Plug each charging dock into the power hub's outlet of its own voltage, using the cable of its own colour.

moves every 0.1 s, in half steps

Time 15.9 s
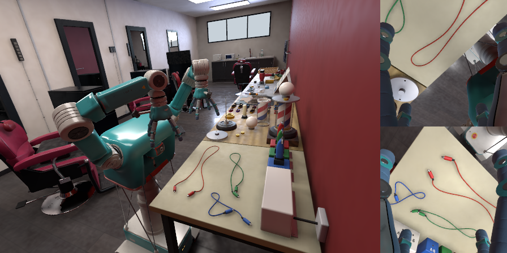C522 R468573418501600500546500589126t500427623i572500623m500572623r428500623e406542388 L510571473500600499454500411126t500573623i573500623m500427623r427500623e499537542

R498498500 L498498500
R498494500e505504495 L498494500
R497482503e517508484 L496482501e516500500
R497470503e521502478 L497470503e525494500
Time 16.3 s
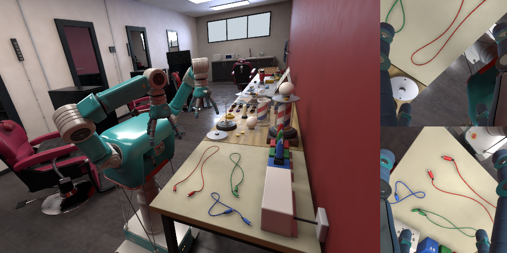C522 R468571418501600500546500589126t500427623i572500623m500572623r428500623e408543387 L510569473500600499454499411126t500573623i573500623m500427623r427500623e500537542

R499460502500500498500e522492480 L499460502500500498500e522484499
R497450503e523486486 L496450501e515478494
R496444501e524482490 L496444501e510476491
R498452500e519478493 L498450500e507472494
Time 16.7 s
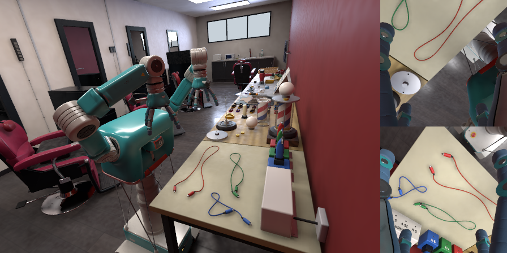C522 R468560418502600500547499588126t500427623i572500623m500572623r428500623e413540384 L509558473501600499454500411126t500573623i573500623m500427623r427500623e504533541

R500454500e514474497 L498454500e505470495
R498458500e512472497 L498458500e505470497
R499456502e512472497 L498456500e505470497
R499456502e510470498 L500456500e503468497
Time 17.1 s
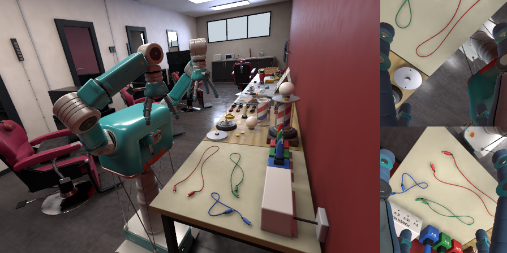C522 R468552419502600500547499588126t500427623i572500623m500572623r428500623e415534383 L509550473501600499454500411126t500573623i573500623m500427623r427500623e505526540

R498456500e508468500 L498456500e503468497
R498458500e504464501 L498458500e503468497
R500458500e500460502 L498458500e503468497
R500458500e499460502 L500458502e505470497
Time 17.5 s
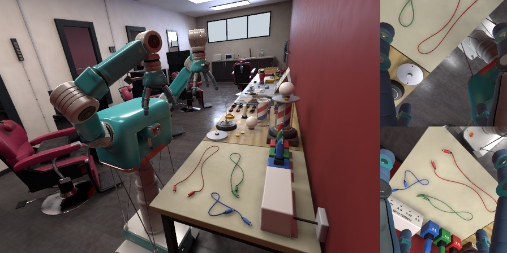C522 R468542418501600500547499588126t500427623i572500623m500572623r428500623e416526383 L510540473501600499454500411126t500573623i573500623m500427623r427500623e505519539

R500458500e499460502 L500456500e505470495
R498458500e499460502 L500458500e505470495
R498462500e499460502 L498464500e507472496
R500470500e498464499 L498472500e512476499
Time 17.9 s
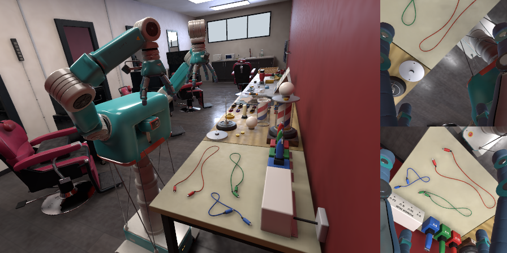C522 R468534418501600500547500588126t500427623i572500623m500572623r428500623e416517383 L510532473501600499454500411126t500573623i573500623m500427623r427500623e506512538

R500484502e500478498 L500482500e512490497
R500494500500500502500e500492500 L500492500e507502496
L498498500500500502500
hold
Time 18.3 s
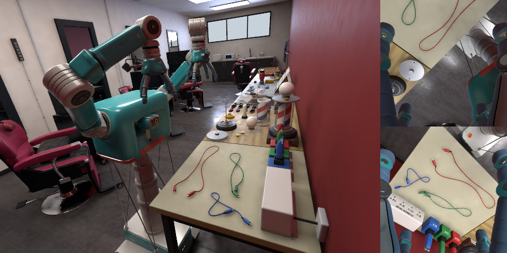C522 R469533418500600500547500588126t500427623i572500623m500572623r428500623e416515383 L510531473500600499454499411126t500573623i573500623m500427623r427500623e508511537

R497494503
hold
hold
L498498499498500500500
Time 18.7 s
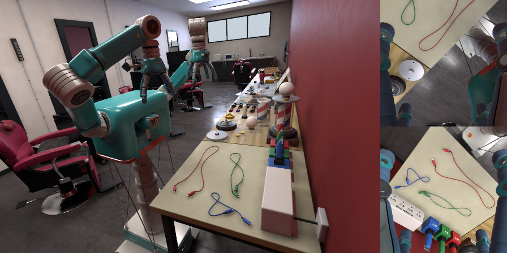C522 R468533418500600500547500588126t500427623i572500623m500572623r428500623e416515383 L510531473500600499454499411126t500573623i573500623m500427623r427500623e508511537

L493500496497502505500
L485502491494502510500
L480504486491502513500e504500507
L475504483488502517500e504500509
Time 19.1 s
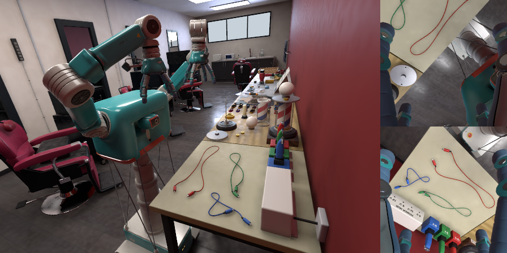C522 R469533418500600500547500588126t500427623i572500623m500572623r428500623e416514383 L507532470492599494453491412126t500573623i573500623m500427623r427500623e509512538

L468502481485502522500e506504509
L463502476482502527500e511508510
L458498473482500533500e511510512
L452494473479498538500e513510511
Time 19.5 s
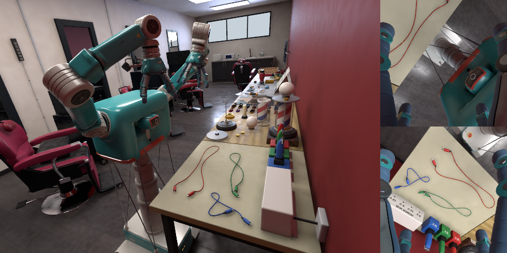C522 R468533418500600500547500588126t500427623i572500623m500572623r428500623e416514383 L498533464470593481457469415126t500573623i573500623m500427623r427500623e511513540

L450488471478496543500e514512513
L447478470477494547500e516512515
L449468467478490551500e516514515
L451458469477486557500e518516516
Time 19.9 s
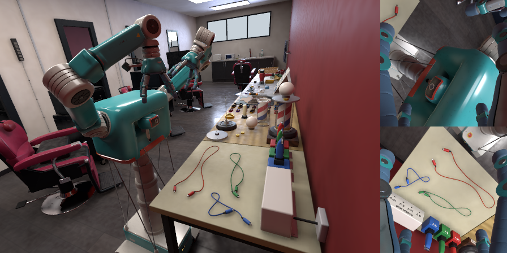C522 R468533418501600500547500588126t500427623i572500623m500572623r428500623e416514383 L486527457440572464479443421126t500573623i573500623m500427623r427500623e514516542

L459448469481484563500e515516519
L471438468482478566500e517516518
L486432468485474572500e518520522
L504428468490470575500e518520522
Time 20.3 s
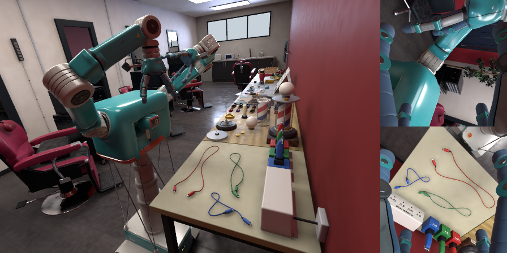C522 R468533418500600500547500588126t500427623i572500623m500572623r428500623e416515383 L481513449421530446525435428126t500573623i573500623m500427623r427500623e517519547

L525430467495466578500e518520522
L545434466501462580500e518520522
L570446466506458583500e516522525
L591464467511456584500e516524525
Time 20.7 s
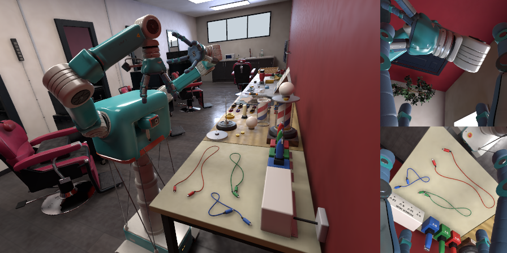C522 R468533418500600500547500588126t500427623i572500623m500572623r428500623e416514383 L494499441436487424575468443126t500573623i573500623m500427623r427500623e521523551

L608490469519454584500e515522525
L618518470525450584500e515522525
L620548476532450579500e514522523
L614580486538452571500e512522522
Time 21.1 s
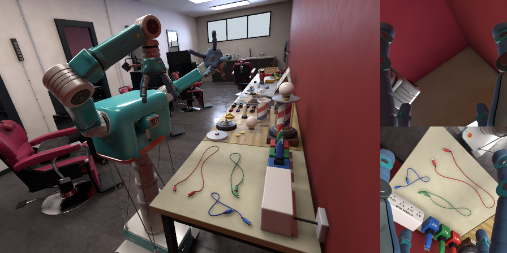C522 R468533418500600500547500588126t500427623i572500623m500572623r428500623e416514383 L521506434481479404592531475126t500573623i573500623m500427623r427500623e524528557

L602602497541454564500
L589620509545456557500e509518518
L571628521551458549500e506512517
L551634533554462542500e508516515
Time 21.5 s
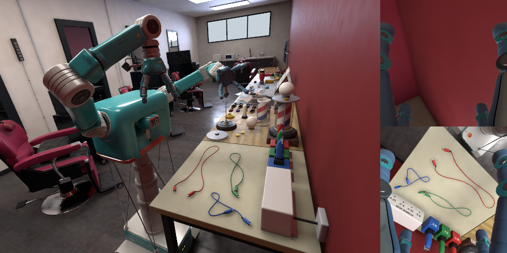C522 R469533418500600500547500588126t500427623i572500623m500572623r428500623e416514383 L538530436512509401575564515126t500573623i573500623m500427623r427500623e526532561

L533636543554468536500e507518513
L522628554555474532500e505514511
L508624564557476529500e505514511
L495612571556480525500e504512509
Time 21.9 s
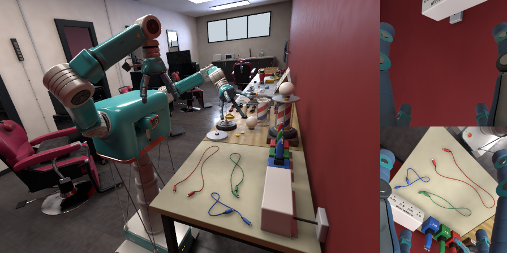C522 R468533418500600500547500588126t500427623i572500623m500572623r428500623e416514383 L544564449525556421548564560126t500573623i573500623m500427623r427500623e527536564

L488602577555484523500e502508510
L481594581553488522500e504512507
L475580581550490520500e504512507
L472568579548492519500e501506506
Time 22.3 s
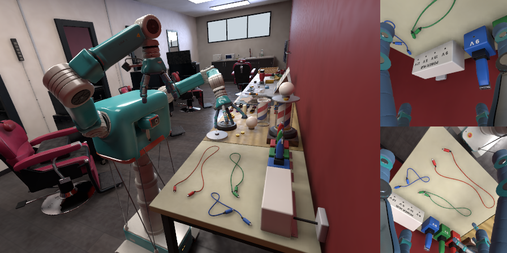C522 R469533418500600500547500588126t500427623i572500623m500572623r428500623e416514383 L540585467519585451533541585126t500573623i573500623m500427623r427500623e528538566

L470556578544496518500e502508508
L471544573539498515500e502508508
L471534567536498514500e502508501
L472528561534498512500e502508501
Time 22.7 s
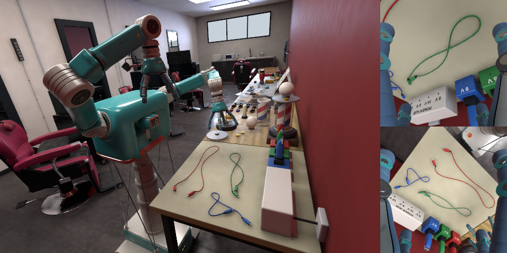C522 R468533418500600500547500588126t500427623i572500623m500572623r428500623e416514383 L534595484509597479528518594126t500573623i573500623m500427623r427500623e529540568

L476518551528500512500
L480512544523500509500
L484508535518502508500
L488504526514502505500
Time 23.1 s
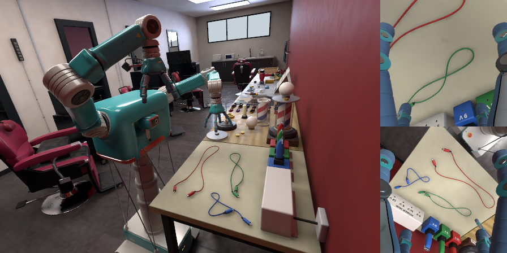C522 R468533418500600500547500588126t500427623i572500623m500572623r428500623e416514383 L530598493503600494528505596126t500573623i573500623m500427623r427500623e529540568

L494502516507500504500
L496500507
hold
hold
hold
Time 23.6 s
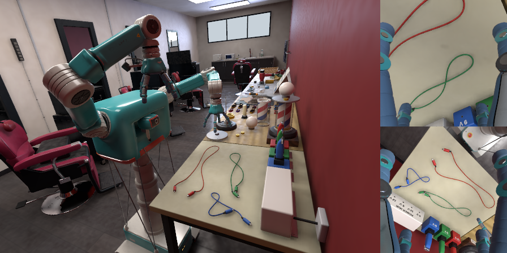C522 R468533418500600500547500588126t500427623i572500623m500572623r428500623e416514383 L529599494501600497527503596126t500573623i573500623m500427623r427500623e529541569

hold
hold
L498494500
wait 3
B500500498
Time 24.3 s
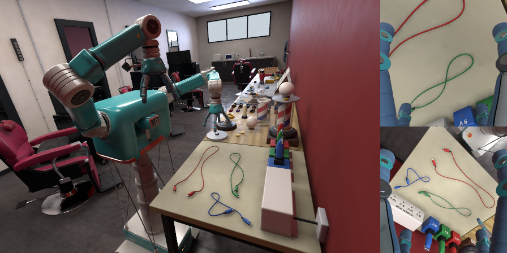C522 R468533418500600500547500588126t500427623i572500623m500572623r428500623e416514383 L529598494501600496528503596126t500573623i573500623m500427623r427500623e529540569

B502500490
B504500478
L498498500502500500500 B505499466
R496498499 B506498456
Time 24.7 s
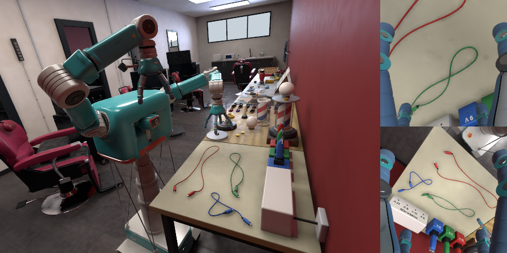C522 R465533415500600500552500586126t500427623i572500623m500572623r428500623e410514383 L530598488501600497533503594126t500573623i573500623m500427623r427500623e534540562

L498496499 B508497449
B509495443
B510493437
B511491434
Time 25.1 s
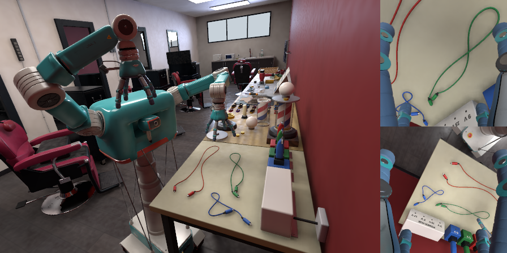C522 R451533406500600500567500574126t500427623i572500623m500572623r428500623e391515385 L528598465501600497550502586126t500573623i573500623m500427623r427500623e547540536

R498498499 L500498498 B512489437
B513486439
B514484437
B514481441
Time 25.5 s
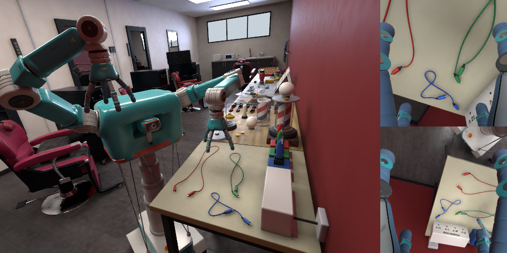C522 R431533399500600500583500556126t500427623i572500623m500572623r428500623e368515393 L521598436500600497570502571126t500573623i573500623m500427623r427500623e556540501

B515479449
L500498502 B515476454
B513474459
B511472467
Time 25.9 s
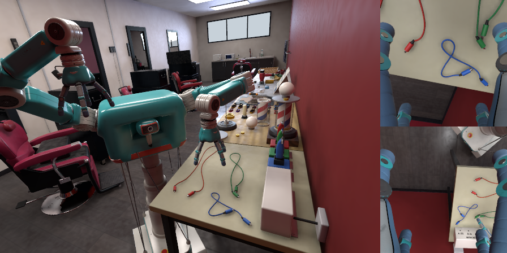C522 R414533395500600500593500537126t500427623i572500623m500572623r428500623e351515402 L510598413499600497583502555126t500573623i573500623m500427623r427500623e558540470

B510470477
B508469487
R502498500 L500498502 B506467497
B503467505
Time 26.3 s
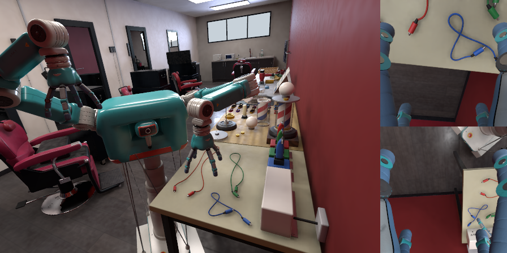C522 R407533393500600500596500528126t500427623i572500623m500572623r428500623e345515407 L504599402499600497588502547126t500573623i573500623m500427623r427500623e557540454

hold
hold
hold
hold
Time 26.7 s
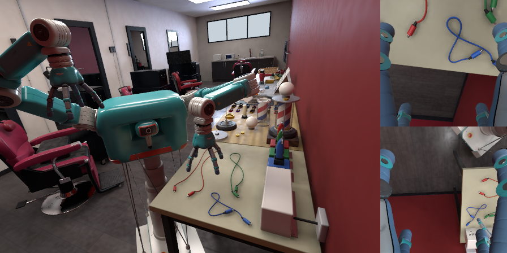C522 R408533393500600500595500530126t500427623i572500623m500572623r428500623e347515405 L505598404499600497587502549126t500573623i573500623m500427623r427500623e557540456

hold
hold
hold
hold
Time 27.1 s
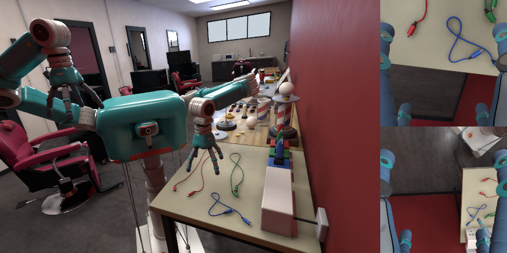C522 R409533393500600500595500530126t500427623i572500623m500572623r428500623e347515405 L505598404499600497587502549126t500573623i573500623m500427623r427500623e557540456

hold
L510506506t500492500i492500500m500508500r508500500 B500500500
L522518513t500488500i488500500m500512500r512500500
L534534520t500489500i489500500m500511500r511500500
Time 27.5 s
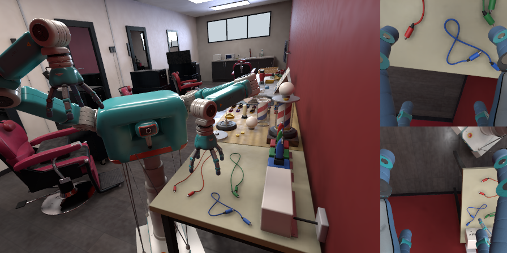C522 R409533392500600500595500530126t500427623i572500623m500572623r428500623e347515405 L508600405499600497587502549118t500566624i566500624m500434624r434500624e559541458

L548546527t500491499i489500499m500511499r511500499
L562558534t500494500i489500500m500511500r511500500
L569566538t500495500i489500500m500511500r511500500
L572570540t500495500i488500500m500512500r512500500
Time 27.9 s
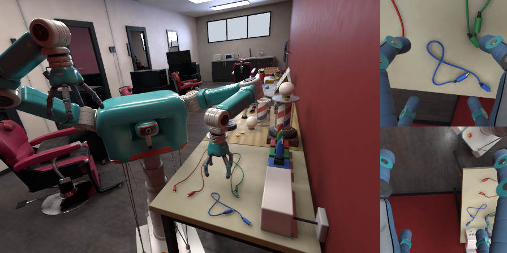C522 R409533392500600500595500530126t500427623i572500623m500572623r428500623e347515405 L518611410499600497587502549098t500557623i554500623m500446623r446500623e567547468

L572568540t500494500i488500500m500512500r512500500
L562560534t500492500i488500500m500512500r512500500e524518548
L553550530t500491500i488500500m500512500r512500500e518512541
L538536521t500491500i488500500m500512500r512500500e514510532
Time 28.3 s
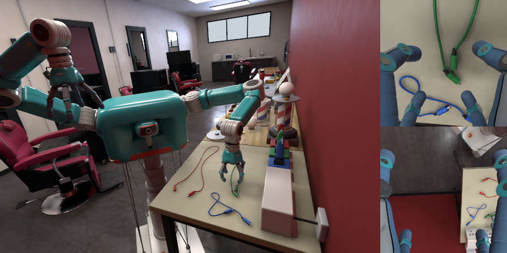C522 R409533392500600500595500530126t500427623i572500623m500572623r428500623e347515405 L534627418499600497587502549074t500548623i539500623m500461623r461500623e573552478

L526524514t500492500i488500500m500512500r512500500e509508520
L514510507500502500500t500488500i495500500m500505500r505500500
Lt500488500i494500500m500506500r506500500
Lt500488500
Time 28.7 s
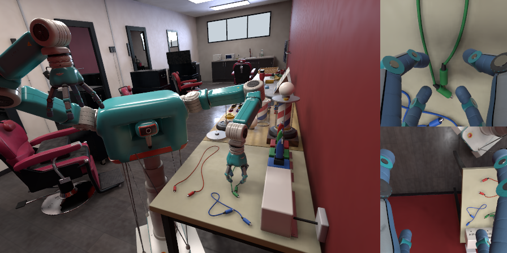C522 R409533393500600500595500530126t500427623i572500623m500572623r428500623e347515405 L538631420499600497588502548051t500535623i530500623m500470623r470500623e574553481

Lt500496499i491500498m500509498r509500498
Lt500486495i476500490m500524490r524500490
L499498502t500495500i496500500m500504500r504500500
L500504502500506500500t500497501i500500502m500500502r500500502
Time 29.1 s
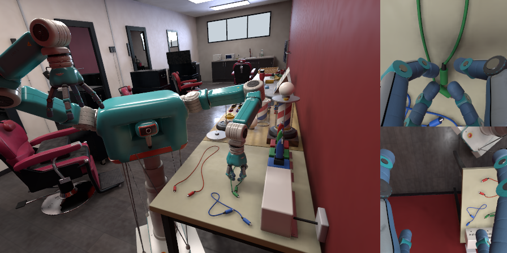C522 R409533392500600500595500530126t500427623i572500623m500572623r428500623e347515405 L538631420499600497588502548023t500523621i514500619m500486619r486500619e574553481

L503512503500516500500t500500502
L503516503498522500500t500497501
L503520503498522500500t500496499i495500498m500505498r505500498
L503522503500518500500t500498500i501500500m500499500r499500500
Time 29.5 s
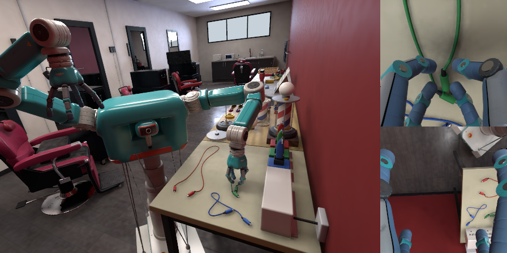C522 R409533392500600500595500530126t500427623i572500623m500572623r428500623e347515405 L539634420498600496593503537029t500522623i520500623m500480623r480500623e574555481

L500522502500510500500
L500520500500504500500i503500501m500497501r497500501
L500516500
L499508502
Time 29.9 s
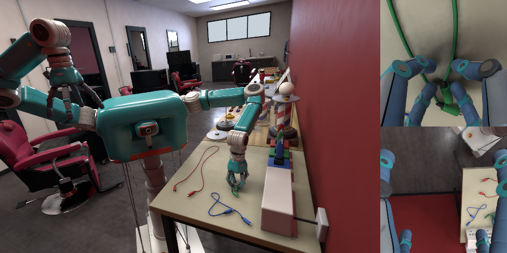C522 R409533392500600500595500530126t500427623i572500623m500572623r428500623e347515405 L539639420498600497595503530028t500521623i520500623m500480623r480500623e574558480

L499502502
hold
Lt500497500i497500500m500504500r504500500
Lt500496500i496500500
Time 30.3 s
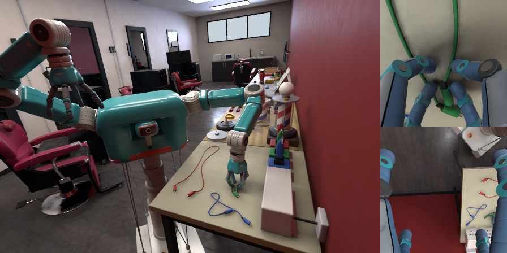C522 R409533393500600500595500530126t500427623i572500623m500572623r428500623e347515405 L539640420498600497595503531027t500521623i520500623m500480623r480500623e574558480

Lm500505500r505500500
Lt500496500i496500500m500505500r505500500
Lt500496500i496500500m500505500r505500500
Lt500496500i496500500m500505500r505500500
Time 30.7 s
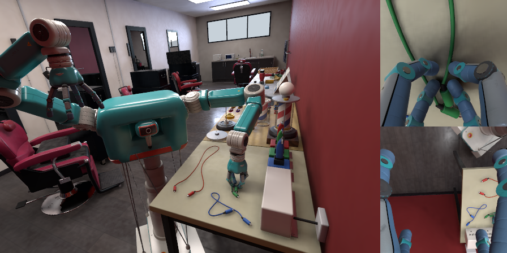C522 R409533393500600500595500530126t500427623i572500623m500572623r428500623e347515405 L539640420498600497595502531019t500517623i516500623m500485623r485500623e574558480

Lt500496500i496500500m500505500r505500500
Lt500496500i496500500m500505500r505500500
Lt500496500i496500500
Lt500498500i499500500m500502499r502500499
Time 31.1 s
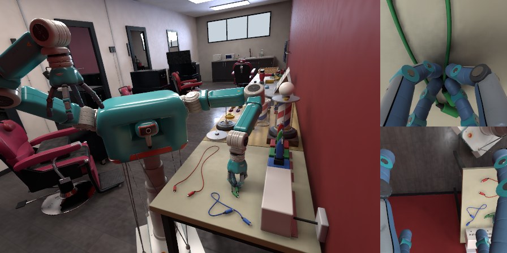C522 R409533393500600500595500530126t500427623i572500623m500572623r428500623e347515405 L539640420498600497595503531009t500512623i511500623m500489624r489500624e574558480

Lt500495498i493500497m500509496r509500496
Lt500491495i487500493m500515492r515500492
Lt500489494i484500491m500518489r518500489
Li487500492m500517490r517500490
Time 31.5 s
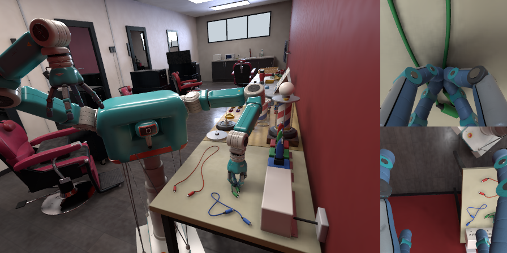C522 R409533392500600500595500530126t500427623i572500623m500572623r428500623e347515405 L539640420498600497595503531003t500508621i507500621m500491623r491500623e574558480

hold
Lt500494496i489500494m500515492r514500492
Lt500492496i488500493m500516491r515500491
hold
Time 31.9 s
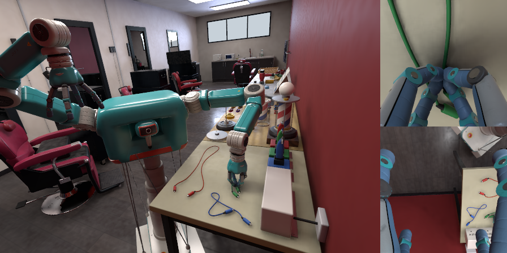C522 R409533393500600500595500530126t500427623i572500623m500572623r428500623e347515405 L539640420498600497595503531002t500507621i507500621m500492623r493500622e574558480

Li487500492
Lt500492495m500517490r516500490
hold
hold
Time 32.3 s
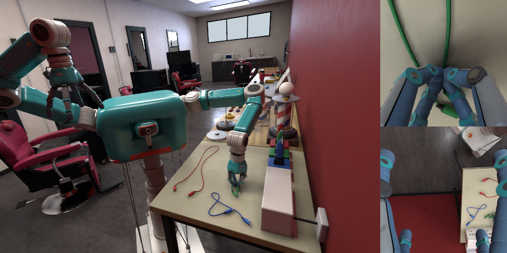C522 R409533393500600500595500530126t500427623i572500623m500572623r428500623e347515405 L539640420498600497595503531002t500507622i507500621m500492623r493500622e574558480

hold
hold
L500482502
L501464506500496500500
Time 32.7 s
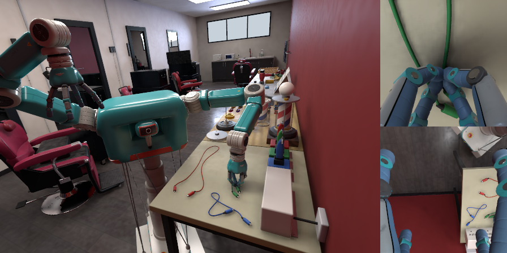C522 R409533392500600500595500530126t500427623i572500623m500572623r428500623e347515405 L539639421498600497595503531002t500507622i507500621m500492623r493500622e574557480

L507452519500484500500t500495497i492500495m500512494r511500494
L510450533500472500500t500498499i496500498m500508497r507500497
L511460534500474500500t500497498i494500497m500510495r508500496
L506472525500480500500t500496498i492500496m500512494r510500495
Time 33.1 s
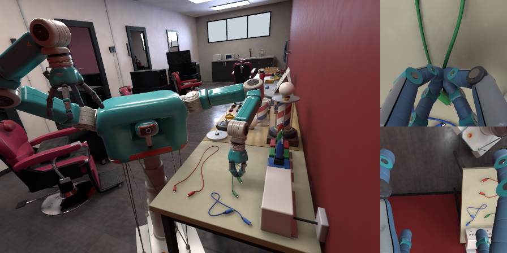C522 R409533393500600500595500530126t500427623i572500623m500572623r428500623e347515405 L541630426499600497589503545003t500508622i507500622m500492623r493500623e576552488

L503484512t500495497i491500495m500513493r512500493
L501494504500496500500t500494496i490500494m500514492r513500492
Lt500493496m500515491
Li489500494r513500492
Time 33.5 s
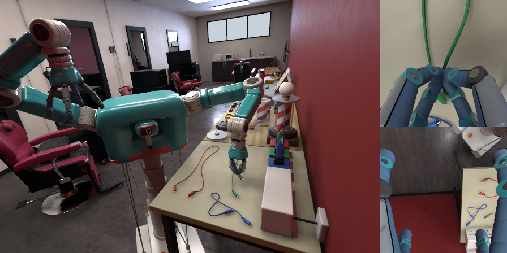C522 R409533392500600500595500530126t500427623i572500623m500572623r428500623e347515405 L541628427499600496587503550002t500507621i507500622m500492623r493500623e576551490

Li489500493
Lr514500492
hold
Lm500515492r513500493
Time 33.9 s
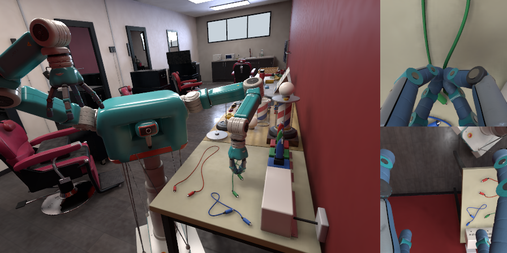C522 R409533392500600500595500530126t500427623i572500623m500572623r428500623e347515405 L541628427499600496587503550002t500507621i507500622m500492623r494500623e576551489

Lt500494497i490500494m500514492
Lr512500493
Li491500495m500513493
Lt500495498i492500496r511500494
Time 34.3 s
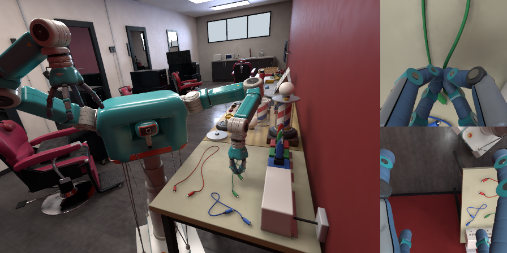C522 R409533393500600500595500530126t500427623i572500623m500572623r428500623e347515405 L541628427499600496587503550002t500507622i506500621m500492623r493500623e576551489

Lt500496498i494500497m500511495r509500495
Lt500497499i495500498m500509496r508500496
Lt500498499i497500498m500508496r506500497
Lt500499500i498500499m500507497r505500498
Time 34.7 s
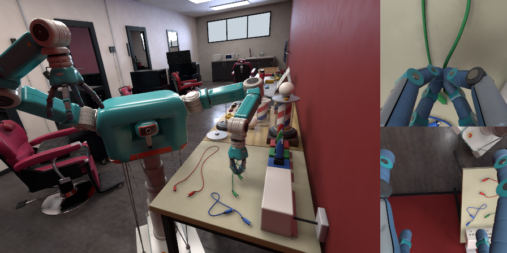C522 R409533393500600500595500530126t500427623i572500623m500572623r428500623e347515405 L541628427499600496587503550002t500507622i506500622m500492624r493500623e576551489

Li499500499m500506497
L501496504500498500500t500501500i499500500m500505497r504500498
L505496513500492500500i499500500m500505498r504500498
L512496524498484500500i499500500
